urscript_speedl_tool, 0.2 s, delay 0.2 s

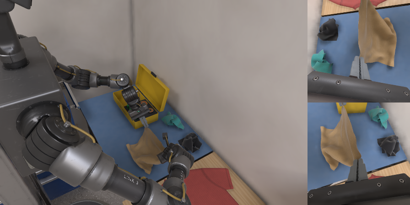R 94 935 700, -4 79 61, 86 -28 42, 2. L -18 933 892, 43 87 -25, -88 32 -36, 2. Base. Camera 1072, 2 65 76, 100 -3 0

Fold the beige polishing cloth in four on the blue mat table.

speedl(in_tool([-0.006, 0.012, 0.017, 0.02, -0.02, 0.00]), a=5) # right
rq_move(242) # right
speedl(in_tool([-0.009, -0.010, 0.022, -0.01, -0.01, -0.05]), a=5) # left
rq_move(255) # left
set_base([0.000, 0.000, 0.00])
